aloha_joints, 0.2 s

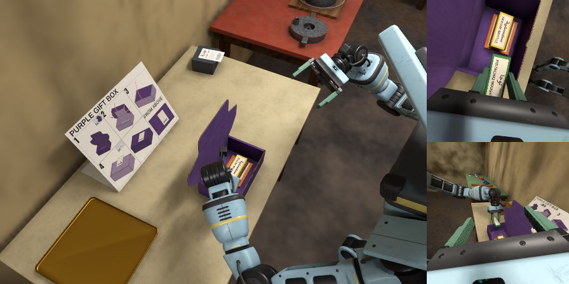R joints 63 36 -20 117 -79 60 -48, 473 -90 401, 20 97 -14, 92 -14 37, 110. L joints 69 36 -42 90 -109 88 -38, 556 201 127, 11 -40 -91, -96 -27 0, 39. Torso joints 454. Base. Camera 231 662 1107, 38 -47 -80, -77 -63 0
[1.208, 0.628, -0.726, 1.569, -1.898, 1.544, -0.664, 0.36, 1.095, 0.620, -0.348, 2.042, -1.385, 1.052, -0.840, 1.00, 0.454, 0.000, 0.000, 0.000]

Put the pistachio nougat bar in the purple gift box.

[1.264, 0.490, -0.765, 1.469, -1.958, 1.548, -0.656, 0.31, 1.094, 0.620, -0.347, 2.042, -1.383, 1.052, -0.841, 1.00, 0.454, 0.000, 0.000, 0.000]
